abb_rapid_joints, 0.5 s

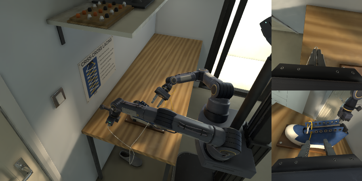R joints 72 89 83 112 -66 40 -83, 482 -119 120, 35 84 -42, 83 -7 55, 42. L joints -1 73 17 40 -44 56 19, 744 128 88, 33 -2 -94, -5 -100 1, 3. Torso joints 535. Base. Camera 363 818 1047, 21 -73 -65, -96 -28 0
T_ROB_R: MoveAbsJ [71.9,88.6,82.8,111.9,-66.4,40.4,-82.7], vmax, fine, tool0;
T_ROB_R: g_MoveTo 42.3;
T_ROB_L: MoveAbsJ [-0.8,72.7,17.5,39.6,-43.9,56.2,18.8], vmax, fine, tool0;
T_ROB_L: g_MoveTo 2.7;
Set_torso [534.6];
Set_base [0.0,0.0,0.0];

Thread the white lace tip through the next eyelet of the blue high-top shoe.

T_ROB_R: MoveAbsJ [71.9,88.6,82.8,111.9,-66.4,40.4,-82.8], vmax, fine, tool0;
T_ROB_L: MoveAbsJ [-1.9,71.1,12.2,55.4,-44.0,48.5,37.0], vmax, fine, tool0;
T_ROB_L: g_MoveTo 3.2;
Set_base [0.0,-0.1,0.0];
